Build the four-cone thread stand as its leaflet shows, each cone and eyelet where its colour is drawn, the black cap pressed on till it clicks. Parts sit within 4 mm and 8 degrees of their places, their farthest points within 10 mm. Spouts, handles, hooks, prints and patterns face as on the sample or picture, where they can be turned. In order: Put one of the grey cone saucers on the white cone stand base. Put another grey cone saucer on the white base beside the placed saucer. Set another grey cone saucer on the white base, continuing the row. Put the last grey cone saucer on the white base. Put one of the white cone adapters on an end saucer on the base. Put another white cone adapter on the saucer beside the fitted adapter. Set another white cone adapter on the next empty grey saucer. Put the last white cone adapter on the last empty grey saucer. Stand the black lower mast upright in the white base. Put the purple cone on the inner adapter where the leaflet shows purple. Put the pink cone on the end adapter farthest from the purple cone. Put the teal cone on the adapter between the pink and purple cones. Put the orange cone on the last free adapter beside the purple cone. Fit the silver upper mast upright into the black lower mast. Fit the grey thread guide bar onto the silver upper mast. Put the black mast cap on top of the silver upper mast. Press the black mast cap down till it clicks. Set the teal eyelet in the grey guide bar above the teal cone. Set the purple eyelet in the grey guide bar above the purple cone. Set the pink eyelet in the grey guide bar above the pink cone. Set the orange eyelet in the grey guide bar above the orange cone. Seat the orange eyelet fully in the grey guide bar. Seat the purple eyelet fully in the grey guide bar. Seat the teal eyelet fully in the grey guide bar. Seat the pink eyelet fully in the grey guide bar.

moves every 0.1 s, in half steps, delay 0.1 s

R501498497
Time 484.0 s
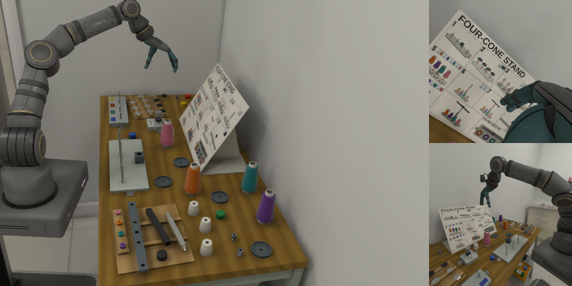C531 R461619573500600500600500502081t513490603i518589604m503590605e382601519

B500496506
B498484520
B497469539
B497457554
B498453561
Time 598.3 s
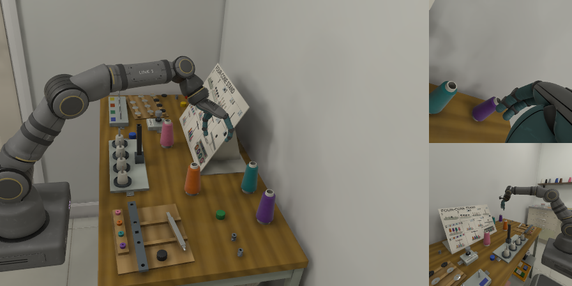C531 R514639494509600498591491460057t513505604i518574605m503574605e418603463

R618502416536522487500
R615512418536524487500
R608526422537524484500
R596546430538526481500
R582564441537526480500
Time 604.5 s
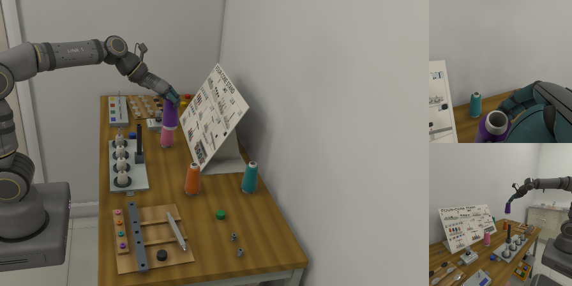C531 R473622513536582545578500437032t513519604i518562605m504563605e378590454

R379500567499494503500
R380504564
R382512563500494500500
R392530560
R402550554500494500500
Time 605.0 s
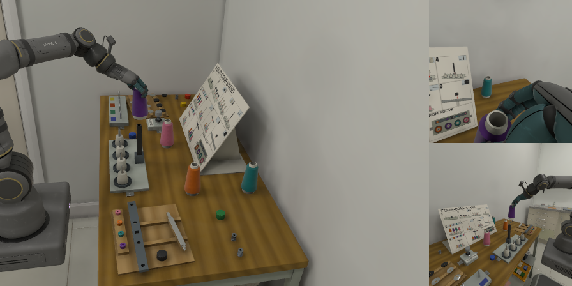C531 R447623527535582546580500440032t513519604i518562605m504563605e370591452

R420574545
R437592535499494503500
R460602522
R476604514501496502500
R489586504501496502500
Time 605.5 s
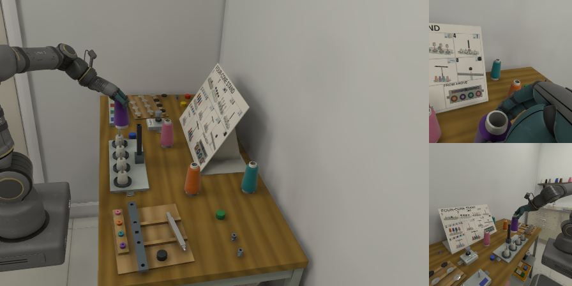C531 R432640536533582547582499443032t513519604i518562605m504563605e369591453

R496564500
R501536497
hold
hold
R502500499
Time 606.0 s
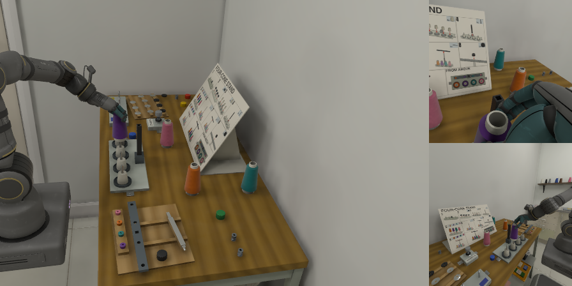C531 R431651536532582547583500444032t513519604i518562605m504563605e372591455

Rm500491498
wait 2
R503500501498500501500
R503504501497500502500
R503512501
R503522501
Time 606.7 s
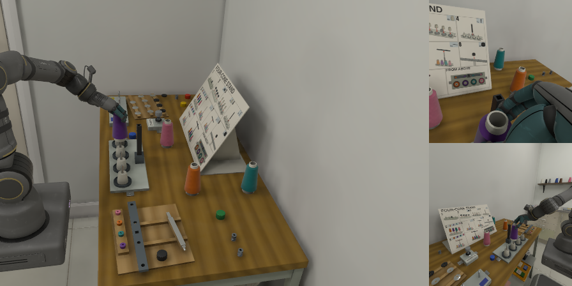C531 R431651537532582547583500444032t513519604i518562605m503563605e373591455

R502536499
R502548499
R501556497
R502558499
R502552499
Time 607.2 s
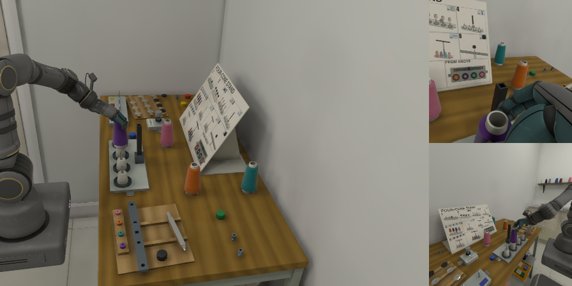C531 R431659537531583546583500444032t513519604i518562605m503563605e379590457

R502544499
R501530497
R501518497
R502508499
hold
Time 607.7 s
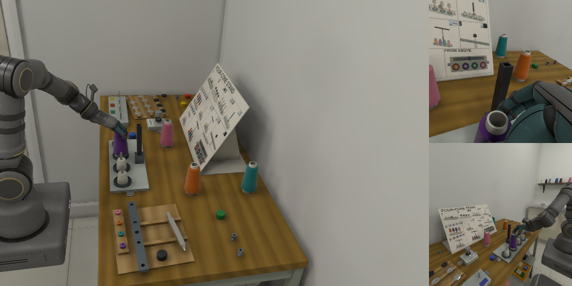C531 R431667537531583546583500444032t513519604i518562605m503563605e386591460

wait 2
Rt501514496i500490498m500494499
Rt500502500i500498500m500499500
Rt500499500i500501500m500501500
Rt500499500i500502500m500502500
Rt500499500i500502500m500502500
Rt500498500i500502500m500503500
Rt500492500i500507500m500506500
hold
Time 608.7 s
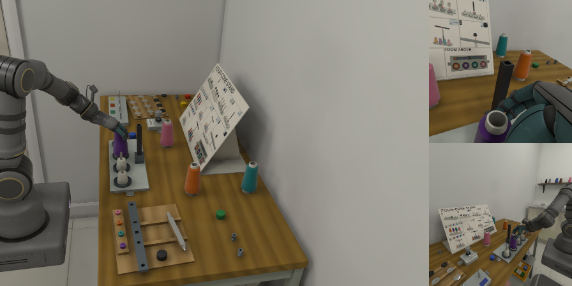C531 R431668537531583546583500444038t513516604i518565605m503566605e387591460

Ri500503500m500502500
Rt500498500
R502496499
R502484499
R502468499t500496500i500504500m500504500
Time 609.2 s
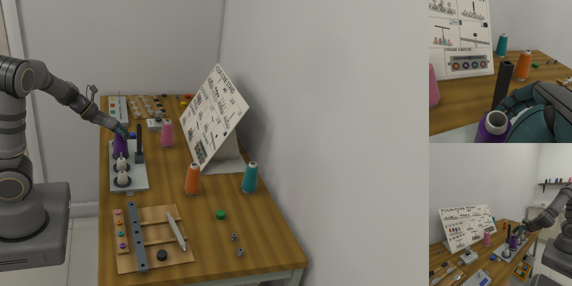C531 R431668537531583546583500444049t513509604i518570605m503570605e386591460

R502448499
R502438499498494501500
R504438500497484502500
R508442502497474502500
R516446507497464502500
